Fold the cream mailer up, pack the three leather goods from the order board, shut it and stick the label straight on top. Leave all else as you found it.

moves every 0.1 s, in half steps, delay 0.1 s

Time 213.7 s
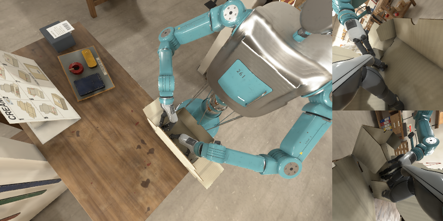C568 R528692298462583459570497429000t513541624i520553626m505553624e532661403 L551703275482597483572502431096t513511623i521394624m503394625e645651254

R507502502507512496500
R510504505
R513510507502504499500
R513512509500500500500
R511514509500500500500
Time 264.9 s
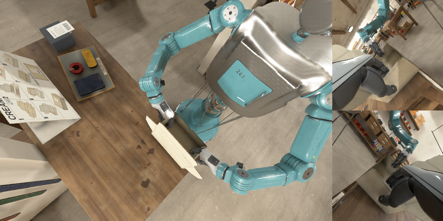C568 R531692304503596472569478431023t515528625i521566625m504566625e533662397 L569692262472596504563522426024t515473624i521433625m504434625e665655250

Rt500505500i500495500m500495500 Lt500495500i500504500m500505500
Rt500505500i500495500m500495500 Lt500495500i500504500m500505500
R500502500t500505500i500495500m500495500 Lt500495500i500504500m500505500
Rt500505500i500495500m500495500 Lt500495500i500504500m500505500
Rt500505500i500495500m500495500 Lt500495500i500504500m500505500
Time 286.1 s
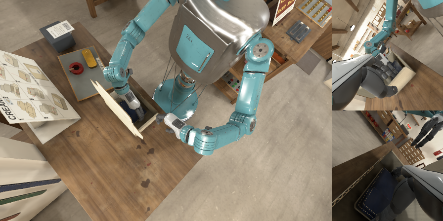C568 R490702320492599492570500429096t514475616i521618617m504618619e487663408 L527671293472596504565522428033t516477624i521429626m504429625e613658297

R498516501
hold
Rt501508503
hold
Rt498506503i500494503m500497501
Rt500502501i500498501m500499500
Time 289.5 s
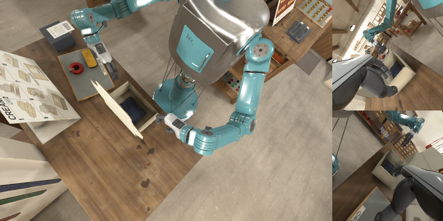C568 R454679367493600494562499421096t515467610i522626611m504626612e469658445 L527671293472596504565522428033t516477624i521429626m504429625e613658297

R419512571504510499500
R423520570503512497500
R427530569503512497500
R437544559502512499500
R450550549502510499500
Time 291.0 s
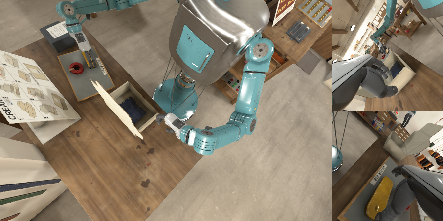C568 R427698392496600498549500413096t515467610i522626611m504626612e468657456 L527671293472596504565522428033t516477624i521429626m504429625e613658297

R501520502
R500508500
hold
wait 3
R500498500
hold
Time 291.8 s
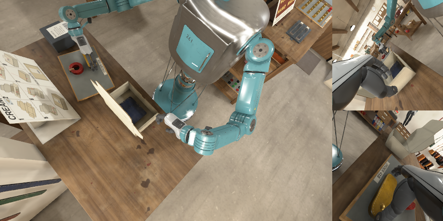C568 R427702392496600498549500413096t515467610i522626611m504626612e469658455 L527671293472596504565522428033t516477624i521429626m504429625e613658297

R500498500
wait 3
Rt500506504i500492505m500495504
Rt500510507i500487509m500489508
Rt500512508i500487509m500488509
Ri500488508m500488508
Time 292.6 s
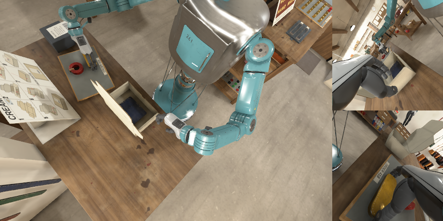C568 R427702392496600498549500413096t515474615i522618617m504619617e469658455 L527671293472596504565522428033t516477624i521429626m504429625e613658297

Rt500500501i500497502m500488506
Rt500495496i499496501m500500499
Rt500499498i499495501m500501498
Ri499497501
Rt500505502i500495502m500496501
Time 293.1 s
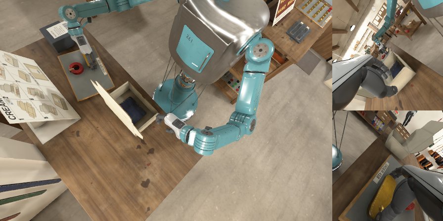C568 R427701392496600497549499413096t515473614i521612620m504615620e469658455 L527671293472596504565522428033t516477624i521429626m504429625e613658297

Rt500504502i500494502m500495502
Rt500504502i500492503m500494502
Rt500504502i500490504m500494503
Rt500505502i500489504m500493502
Ri499488505
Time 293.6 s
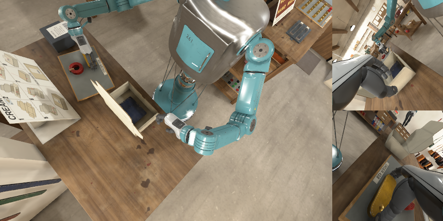C568 R427701392496600497549499413096t516477617i522613620m504613621e469658455 L527671293472596504565522428033t516477624i521429626m504429625e613658297

hold
Rt498504501m500493502
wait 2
R502490499
R503464497t498502501m501493502
R516438483501496502500
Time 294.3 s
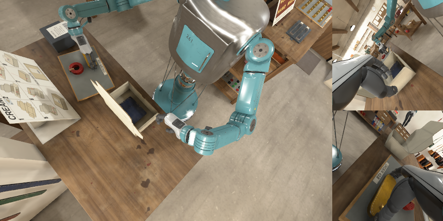C568 R427701392496600497549500413096t516479617i521614620m504613622e469658456 L527671293472596504565522428033t516477624i521429626m504429625e613658297

R535424464501492502500i500486505
R553428448500490500500i499485504
R563436439499490498500
R572454434501488497500t498504501i499488504
R579472430500488500500
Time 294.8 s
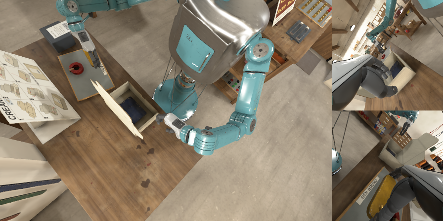C568 R437683382495600497554500416096t515477617i522612621m504611622e467655452 L527671293472596504565522428033t516477624i521429626m504429625e613658297

R583484428500488500500e505508461
R583490428499490498500
R583492428499490498500 L500500500
R583492428500490500500
R582496426500490500500
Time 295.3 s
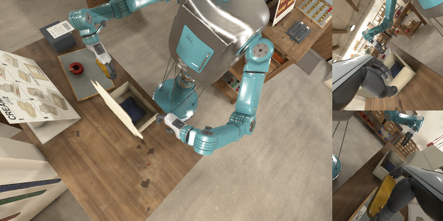C568 R461678361496600498564501423096t515477617i522613621m504612622e469658437 L527671293472596504565522428033t516477624i521429626m504429625e613658297

R579498423497492499500t498503500i499486504
R578502421497494499500
R576504422500496500500
R576506422500496500500
R576508422498496501500
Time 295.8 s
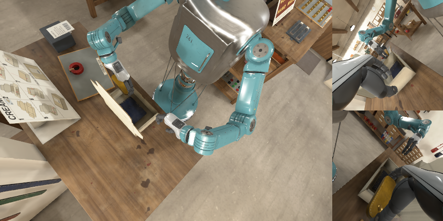C568 R481678340496600498568501427096t515477617i522611621m504612622e476659419 L527671293472596504565522428033t516477624i521429626m504429625e613658297

R566526429498496501500
R547556443
R528578462499498498500t500502501
R511584480
R501572491498500501500
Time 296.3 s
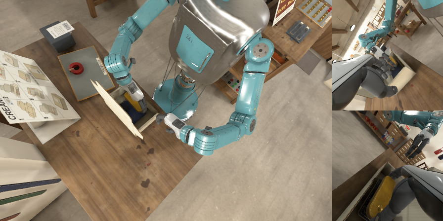C568 R494689326497600498570501429096t515477617i522611621m504611622e483661410 L527671293472596504565522428033t516477624i521429626m504429625e613658297

R499550498
R500526500
R499514503
hold
hold
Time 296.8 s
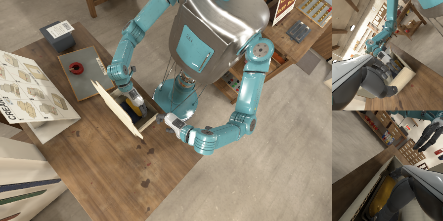C568 R495699325497600496570499429096t516477617i522611621m504611623e486664410 L527671293472596504565522428033t516477624i521429626m504429625e613658297

Rt500501501i499493503m500498501
Rt499500500i500500501m500500501
Rt498499499i500501499m500501499
Rt502499499i500501499m500502499
Rt501498499i500501499m500502498
Rt500497498i500502498m500503498
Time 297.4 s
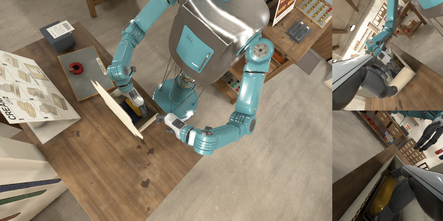C568 R495700325496600496570500429096t515475616i522614620m504613622e486665410 L527671293472596504565522428033t516477624i521429626m504429625e613658297

Rt497494495i500508493m500510492
Rt498494495i500509493m500511492
Rt500498498i500506496m500507495
Rt501502501m500501499
Rm500499501
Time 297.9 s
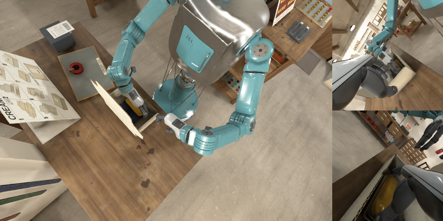C568 R494700325496600497570500429096t515470612i522622614m504623614e486665410 L527671293472596504565522428033t516477624i521429626m504429625e613658297

hold
R500486500t500501501
R500460500
R499432503
R499414511
R492416530
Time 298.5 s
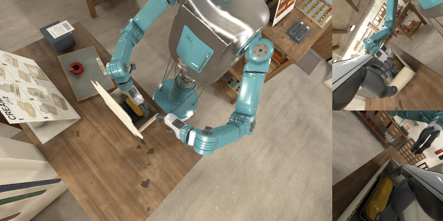C568 R494693325496600497570500428096t515471614i522622614m504623615e484662410 L527671293472596504565522428033t516477624i521429626m504429625e613658297

R477434555
R475460556
R487484531
hold
R499500498
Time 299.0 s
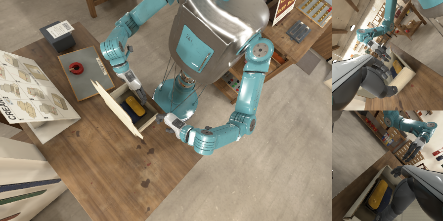C568 R491678335496600496570500429096t515471613i522622614m504623615e478659416 L527671293472596504565522428033t516477624i521429626m504429625e613658297

hold
R482500516500504500500t500505503i500494504m500494504
R452500542499512503500t500511507i500488508m500489508
R431500561499518504500t500511506i500487508m500488508
R423498568499520503500t500508504i500488507m500488507
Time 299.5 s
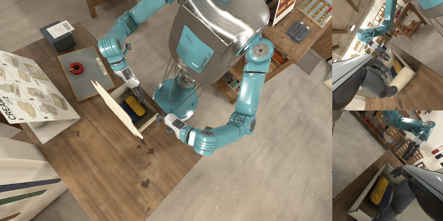C568 R484678341495600496566501425096t515478618i522615619m504616620e475660424 L527671293472596504565522428033t516477624i521429626m504429625e613658297

R421498564499520503500i500488505m500487504
R420502560499522504500t500504503i500494503m500495502
R417504557500526506500t500505503i500497501m500496500
R413506552500532506500t500507503i500497500m500497500
R414506547500534506500
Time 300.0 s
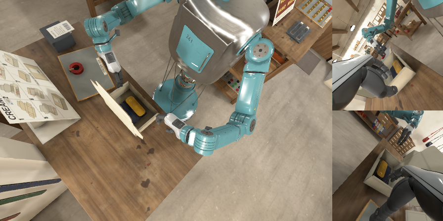C568 R463678357490599497548502412096t515486622i522603625m504603625e470660441 L527671293472596504565522428033t516477624i521429626m504429625e613658297

R414506546500534506500t500505501
R413506544498534507500t500503501
R413508544498536507500t500502500
R414510539498536507500
R415512530498534507500t500501500
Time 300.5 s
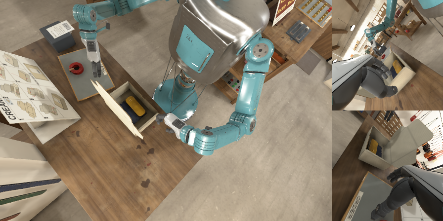C568 R442680368485599499521502402093t515492624i521600625m504601625e469659450 L527671293472596504565522428033t516477624i521429626m504429625e613658297

R415514522498534507500
R414518514498536507500
R421524508498534507500
R432536502500528506500
R452534500500520506500
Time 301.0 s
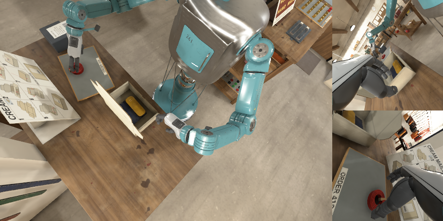C568 R417685374480598503486501401092t515493624i521600625m504601625e468658450 L527671293472596504565522428033t516477624i521429626m504429625e613658297

R479518498
hold
hold
hold
hold
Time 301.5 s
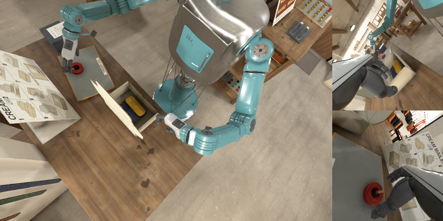C568 R413688374478597505480500402092t515493624i521600625m504601625e469658450 L527671293472596504565522428033t516477624i521429626m504429625e613658297

R502530499
R504558501
R504560501
R502540499
R500518500
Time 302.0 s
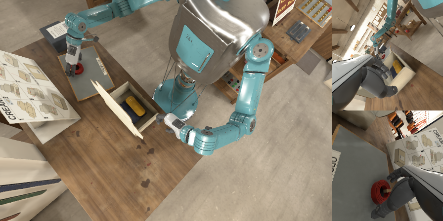C568 R413699374478597505480500402092t515493624i521600625m504601625e471662450 L527671293472596504565522428033t516477624i521429626m504429625e613658297

R500506500
hold
hold
Rt500506500i500493500m500495500
Rt500512500i500487500m500489500
Rt500512500i500487500m500488500
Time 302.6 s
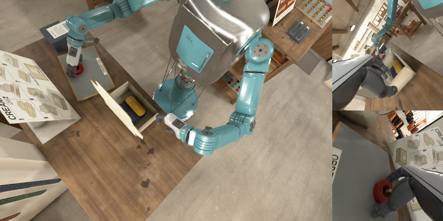C568 R413700374478597504480500402081t515499625i521594625m504596625e471662450 L527671293472596504565522428033t516477624i521429626m504429625e613658297

Rt500511500i500487500m500488500
Rt500512500i500487500m500488500
Rt500501500i500498500m500496500
Rt500507500i500497500m500501499
Rt500513500i499494500m500501499
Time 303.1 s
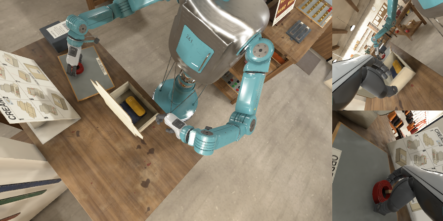C568 R413699374478597504480500402067t515504624i521586625m504585626e471662450 L527671293472596504565522428033t516477624i521429626m504429625e613658297

Rt501516499i499491500m500499499
Rt501515500m500497500
Ri500489500m500495500
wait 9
R502488499502498499500
R508462500502496499500
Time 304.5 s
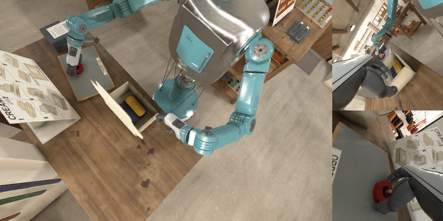C568 R413699374478597504480500402065t515506625i521586625m504586625e471662450 L527671293472596504565522428033t516477624i521429626m504429625e613658297

R529438497500488500500
R560432498500476500500
R584438495500466500500
R595446487500462500500
R598458478499460498500
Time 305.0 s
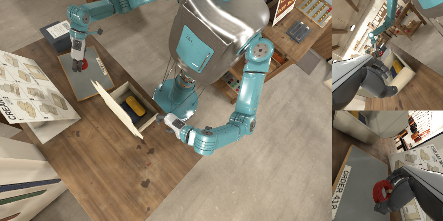C568 R425686373477597501496500400065t515506625i522586625m504586625e470660454 L527671293472596504565522428033t516477624i521429626m504429625e613658297

R598474465501460497500
R600484457501460497500
R600490452499460498500
R597492449499460498500
R597492447499460498500
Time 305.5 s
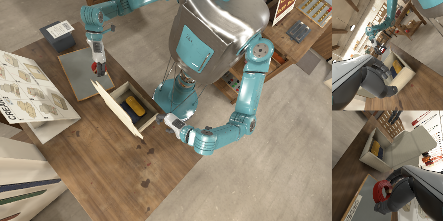C568 R451679364478597493532501405065t515506625i522586625m504586625e470661450 L527671293472596504565522428033t516477624i521429626m504429625e613658297

R590494441499464498500
R583498428500470500500
R572500415500476500500
R563502407500480500500
R558506404500484500500
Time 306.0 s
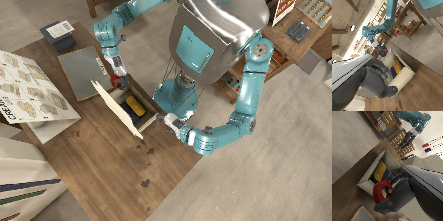C568 R475678343482598487560501420065t515506625i522586625m504586625e474661428 L527671293472596504565522428033t516477624i521429626m504429625e613658297

R556506405499484498500
R545520409497486499500
R526546416498490501500
R507568433498494501500
R490578455
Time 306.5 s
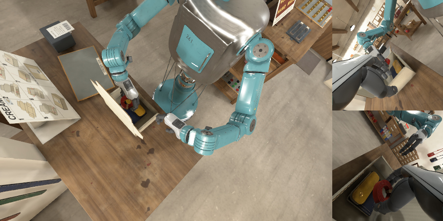C568 R486685319484598486570501428065t515506625i522586625m504586625e483658408 L527671293472596504565522428033t516477624i521429626m504429625e613658297

R484570476498500501500
R489550491
R496528499t502515500i499490500m500497500
hold
hold
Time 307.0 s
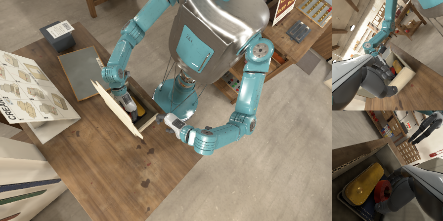C568 R484697314484597484570500429065t515506625i521586625m504586625e486660406 L527671293472596504565522428033t516477624i521429626m504429625e613658297

R499510503
hold
Rt501508500i499495500m500498500 L504504505501492497500
Rt500501500i500500501m500500501 L510512514503480497500
Rt500499500i500501500m500501500 L517518520505470494500
Rt500498500i500501500m500502500 L520520523506466494500
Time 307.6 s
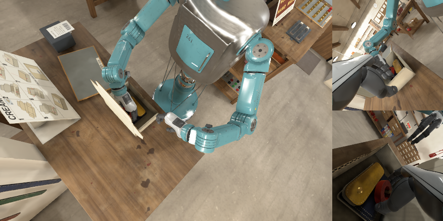C568 R484697314484597484570500429066t515505625i521587625m504587626e486660406 L528672294473596503570522432033t516477624i521429626m504429625e616659297

R499490503t500498500i500502499m500502499 L518520526507466496500
R499460503t500497500i500503500m500503500 L518520526507466496500
R507432510t500494500i500507500m500507500 L520518523506466494500
R519420528t500496500 L520518523506466494500
R528418544 L518520526507466496500
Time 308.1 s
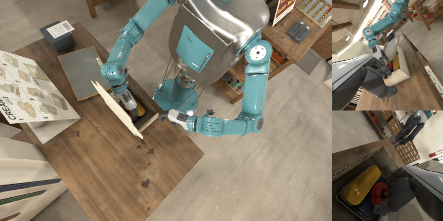C568 R485691316484597484570500428075t514501625i521592625m504591626e484658406 L533677300477597501589521459033t516477624i521429626m504429625e628663301

R534422556t501499500i500501500 L518520526507466496500
R535428560499504498500 L518520524506466494500
R531436560496510495500 L518520524506466494500
R519446548493518490500 L514514519505474496500
R506460527490524486500 L507506510
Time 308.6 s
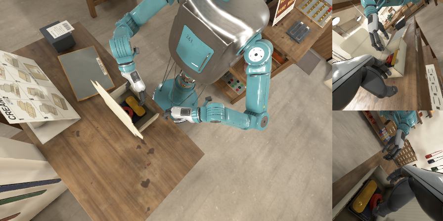C568 R494669331485597482566497425082t515498625i521596625m504595626e478659417 L539683307482598500598518492033t516477624i521429626m504429625e638667306

R497470511487528485500 L503502501502496499500
R495474506486530483500
R495476506486530483500
R495476506487530485500
R495474506485530486500
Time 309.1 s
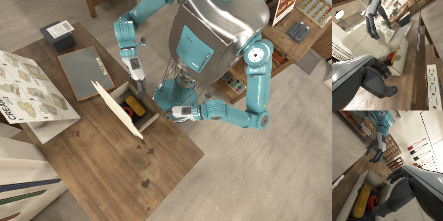C568 R494661334493596474543479412082t515498625i521595625m504595626e478664422 L540683308482598501598518496033t516477624i521429626m504429625e638667306

R495474506485530486500
R495474506485530486500
R495474506487530485500
R497476505487530485500
R497476505486530488500
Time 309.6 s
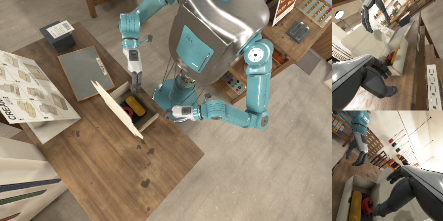C568 R493654335497593463513464408082t515498625i521595625m504595626e480668425 L540683308483598501598517496033t516477624i521429626m504429625e638667306

R497474505486530488500
R498474507485530486500
R498476507485530486500
R495476506487530485500
R497480503490524488500
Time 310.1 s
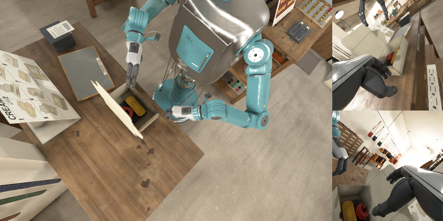C568 R492648336496588453486453413082t515498625i521595625m504595626e484672425 L539683308483598501598517496033t516477624i521429626m504429625e638667306

R499490503
hold
R500500500
hold
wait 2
R501502497
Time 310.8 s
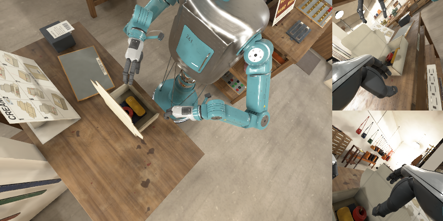C568 R492645336496586449474450417082t515498625i521595625m504595626e486673423 L540683308483598501598517496033t516477624i521429626m504429625e638667306

L502500499
hold
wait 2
Rt505503501i500503499
Rt532522500i501514496m501510500
Rt554549487i503528489m501527497
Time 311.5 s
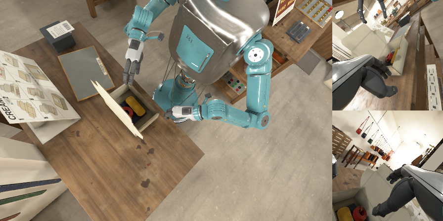C568 R492646336496586449475450417082t518500625i521597625m504596626e486673423 L540683308483598501598517496033t516477624i521429626m504429625e638667306

Rt551572468i505537480m501540490
Rt518581453i504531478m500545478
Rt488563460i503519484m500531480
Rt479537476i501509491
Rt487514490i501505495m500506494
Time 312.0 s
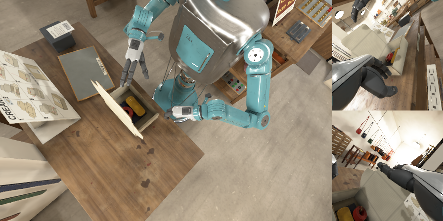C568 R492646336496586449475450417039t571589583i526638602m504648608e486673423 L540683308483598501598517496033t516477624i521429626m504429625e638667306

Rt493505498
Lt504498500i500496500m500499500
Lt527487498i501477499m500486503
Lt547466486i503455492m500459502
Lt547447469i505438476m500441492
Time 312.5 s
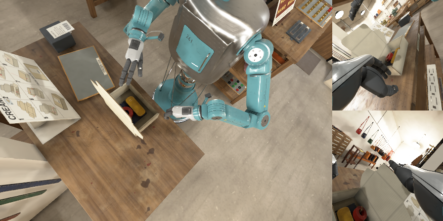C568 R492646336496586449475450417029t556604574i527643597m504653602e486673423 L540683308483598501598517496036t523475625i521423626m504426626e638667306

Lt523437457i504452474m500439479
Lt497448460m501462480
Lt485469478i501491491
Lt488488492i501496495m500491491
Lt493496499m500493493
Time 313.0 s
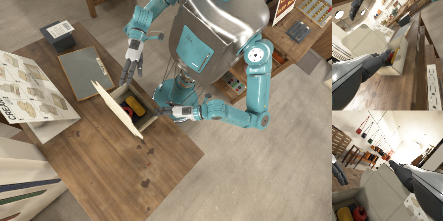C568 R492646336496586449475450417029t556604574i527643597m504653602e486673423 L540683308483598501598517496029t563401576i526359600m504354609e638667306

R492498488 L490506509t496498500
R480496462 L474516525
R470496442 L461524537t499499499
R465496435e485470473 L459526542t501500499
R466494437e478464477 L461524542
